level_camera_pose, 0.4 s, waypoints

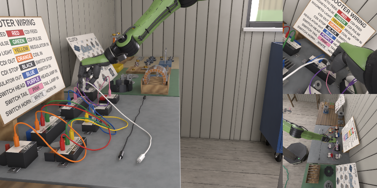R -214 244 963, -34 94 2, -94 -34 1, 1, tips 13 35 124, 16 57 126, 7 45 63, -10 44 56. Base. Camera 358, 0 28 96, 100 0 0
R447561491466594502406466501001t500500500i500500500m500500500r500500500 B500500500

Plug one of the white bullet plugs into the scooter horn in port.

R450562491483596479402483498000t501508498i501493498r500499501
